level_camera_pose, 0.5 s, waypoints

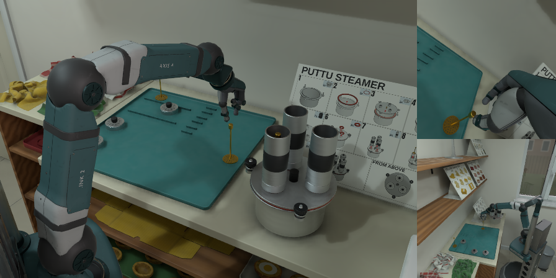R 53 620 1054, 0 100 0, 65 0 76, 14, tips 15 27 125, 15 67 126, 6 44 74. Base. Camera 781, -1 56 83, 100 2 0
R513655513500600500565500576014t500500500i500500500m500500500 B500500500

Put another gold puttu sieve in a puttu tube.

R513664514500600500565500576014
